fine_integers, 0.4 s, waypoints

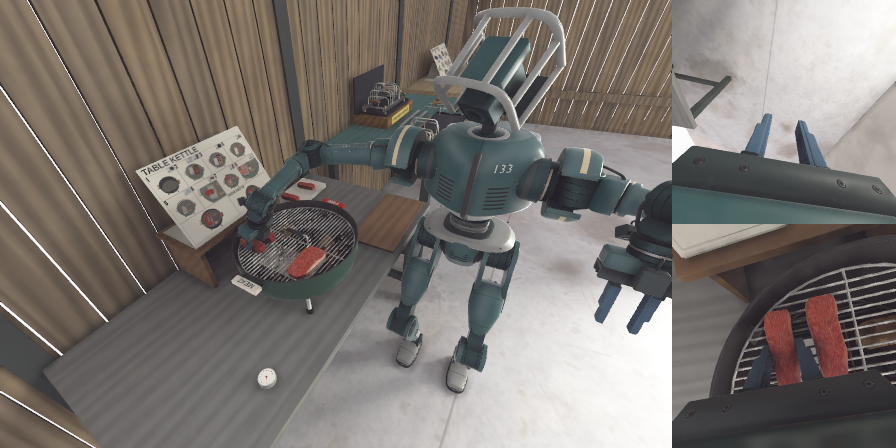R 410 -594 207, -1 -42 -91, -100 3 0, 32. L 391 304 380, 31 0 -95, 1 100 1, 34. Base. Camera 887 82 856, -65 -45 -61, -52 85 -7
40957,-59373,20700,19541,-20051,4340,3156,39073,30436,38045,188,28289,75,3366,0,0,0

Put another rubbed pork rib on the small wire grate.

40951,-59379,20618,19554,-20034,4228,4654,39084,30421,38039,188,28292,78,3366,-5,1,0
